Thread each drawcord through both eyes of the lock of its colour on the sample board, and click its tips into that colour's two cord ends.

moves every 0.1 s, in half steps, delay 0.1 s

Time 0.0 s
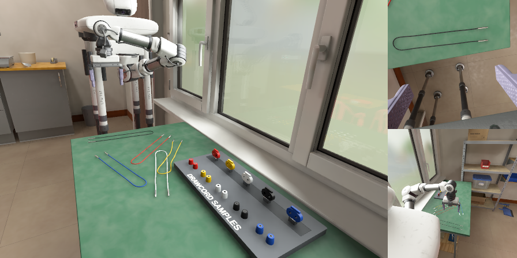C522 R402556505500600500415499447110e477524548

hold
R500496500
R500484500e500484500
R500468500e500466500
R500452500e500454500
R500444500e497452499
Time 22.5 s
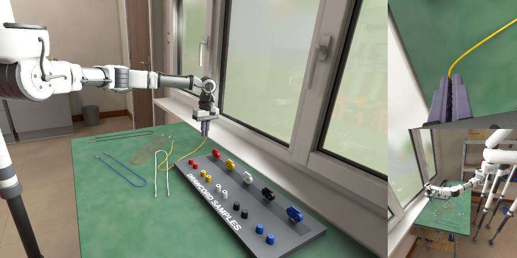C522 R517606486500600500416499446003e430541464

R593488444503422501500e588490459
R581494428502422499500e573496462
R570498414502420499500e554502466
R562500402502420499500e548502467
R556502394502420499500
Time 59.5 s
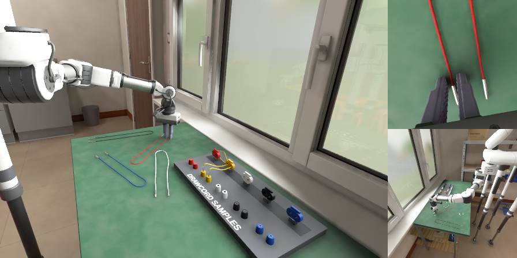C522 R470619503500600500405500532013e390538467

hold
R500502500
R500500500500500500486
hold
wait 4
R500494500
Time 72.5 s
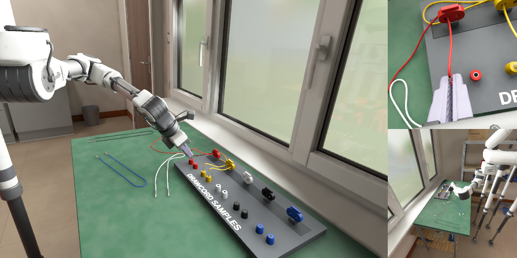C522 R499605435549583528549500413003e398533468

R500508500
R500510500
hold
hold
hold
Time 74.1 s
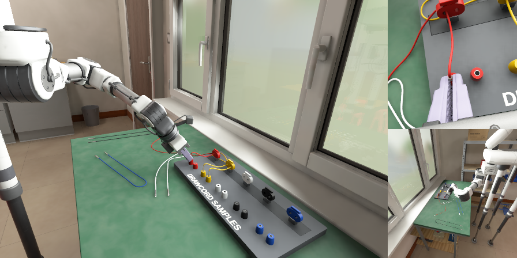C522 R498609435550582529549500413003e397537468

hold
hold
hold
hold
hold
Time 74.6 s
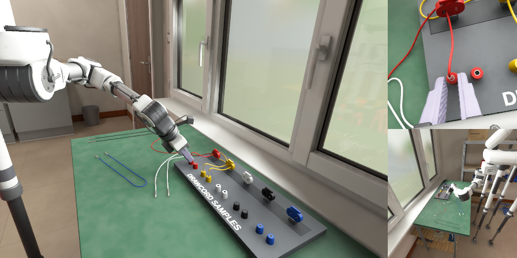C522 R498609435549583528549500413015e398536468

R500494500498500501500
R497474499495500511500e508460504
R494454499489500520500
R492442498487500523500
R492446496487500523500
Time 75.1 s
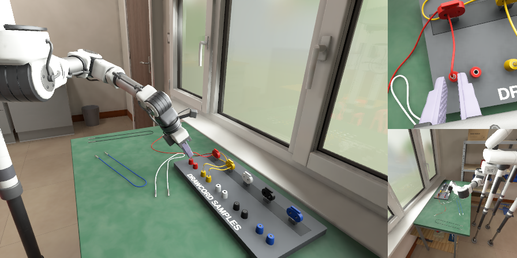C522 R498602435541588523549500413015e400529469

R495466496491500516500
R499488498
hold
hold
R490500521500522510500e486476497
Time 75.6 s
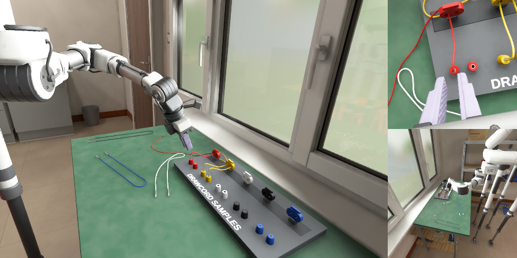C522 R497596435533593518549500413015e401522468

R480500545499544520500
R472500565499558527500
R466502571499566530528
R464500575497570531500
R462498576497572531500
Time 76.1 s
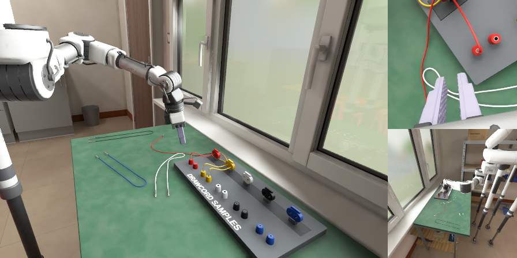C522 R490596448518598506506505400015e396515467

R462498576499572527500
R462498576500572522500
R466500571502566513500e489498498
R470500566502562506500
R468500570501566502500
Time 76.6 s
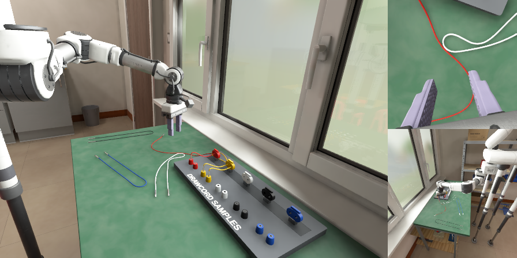C522 R481596468501600500446500416043e393514467

R462498576500574500500
R460498580500578500500e469512497
R463500581500578500500e476508497
R463506581500578500500e482512498
R463514581500576500500e482518498
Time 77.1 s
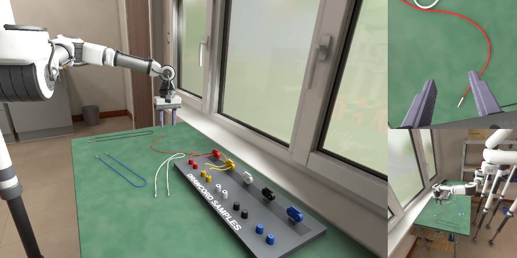C522 R471595488500600500405500468043e386517466

R462528576502574499500e488528501
R467540569502568499500e491534501
R473550557500558500500e502536503
R478548546500548500500
R488532525502528499500
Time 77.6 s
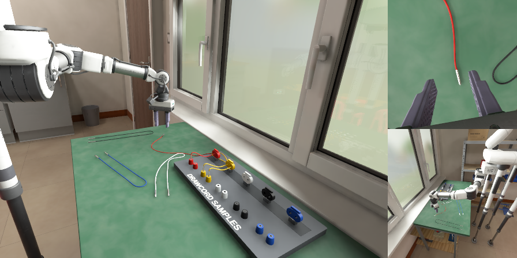C522 R462605506500600499404500527043e383525466

hold
R501500502
R500498500501500502500
R500500500
R502504499500498500500
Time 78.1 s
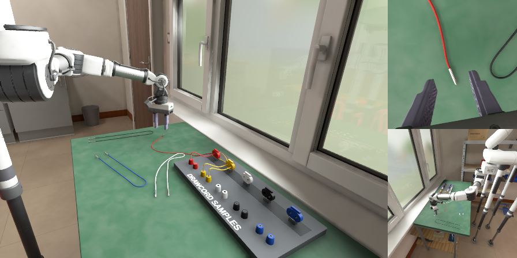C522 R461607508500600500406500535043e384527466

R502522496500492500500
R502540492500484500470
R502546492500484500500
R501538494500488500500
R502528496e508510502
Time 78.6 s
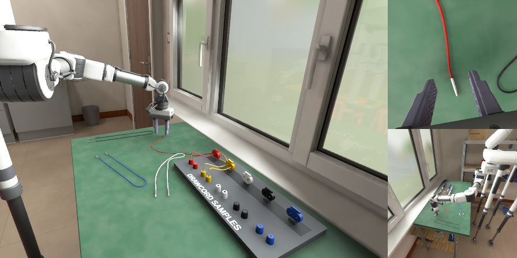C522 R461615507500600500403500526041e384531467

R502522499
R498512501
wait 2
R499500498
R499500498500500500486
hold
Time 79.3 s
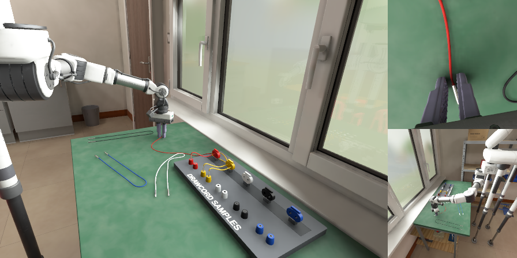C522 R462618506500600500403500524014e385533467

hold
hold
R500494500
R501470504
R503448508
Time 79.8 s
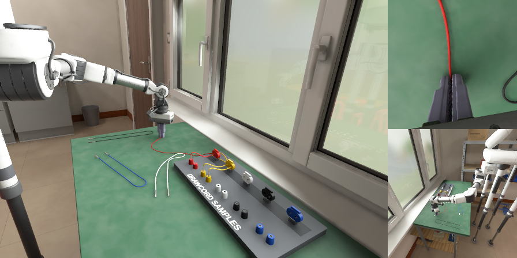C522 R462618506500600500403500524003e384532467

R502458506
hold
hold
hold
R531498489500478500500e523492506
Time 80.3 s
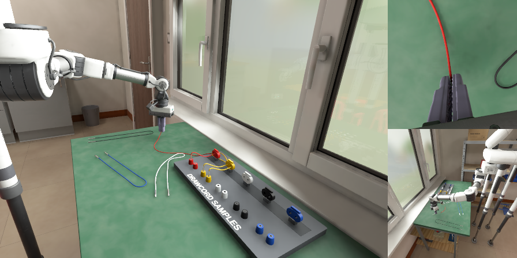C522 R462611507500600500403500524003e384530467

R565494478500456500500
R594490468501440502500
R608488463500430500500
R614488459500424500500e595498505
R616488460502422499500e602496501
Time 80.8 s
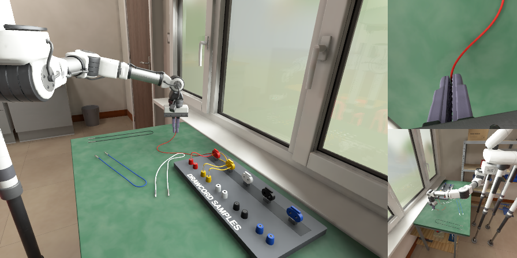C522 R486609499500600499404500470003e403529469

R617488459503422501500e604496492
R617490459502422499500e605500487
R616488460502424499500e605500480
R614488461502424499500e607502473
R605490462500430500500e600502466
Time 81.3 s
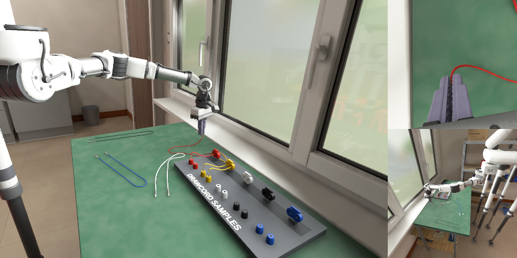C522 R513606489500600500440500420003e425529466

R594492460500434500500
R586492449502432499500
R582494432502428499500
R569498420502432499500e558496468
R550504413502436499500e539492476
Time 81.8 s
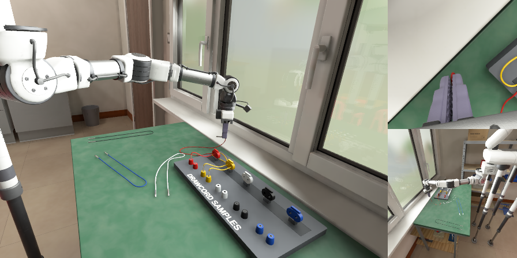C522 R537604475500600500500500400003e449530456

R530508412502442499500e520494487
R512512414500446500500e511498495
R493516422498458501500e495498506
R476514436500470500500e482494512
R467510455499484498500e474490518
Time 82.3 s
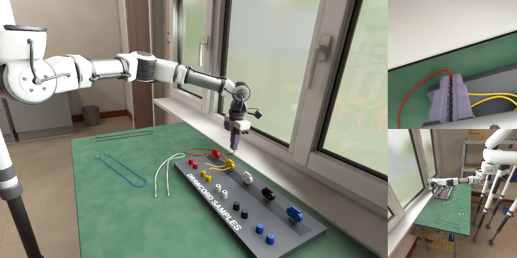C522 R542607453500600501545501411003e454529453

R466506472
R478502486498498501500
hold
hold
hold
